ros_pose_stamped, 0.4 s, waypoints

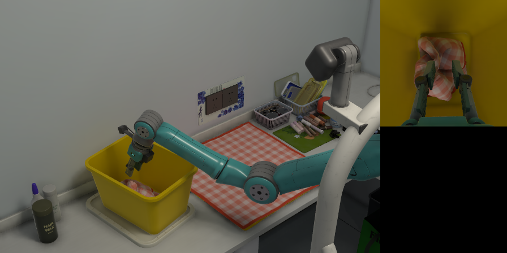R 948 537 160, 36 15 -92, 39 -92 0, 30. Camera -461 1032 1260, 75 -38 -53, -46 -89 -2
pose: {position: {x: 0.9482, y: 0.5372, z: 0.1600}, orientation: {x: -0.961, y: -0.193, z: -0.194, w: 0.037}}
gripper: {position: 0.0299}

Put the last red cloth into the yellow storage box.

pose: {position: {x: 0.9473, y: 0.4898, z: 0.2351}, orientation: {x: -0.966, y: -0.174, z: -0.189, w: 0.032}}
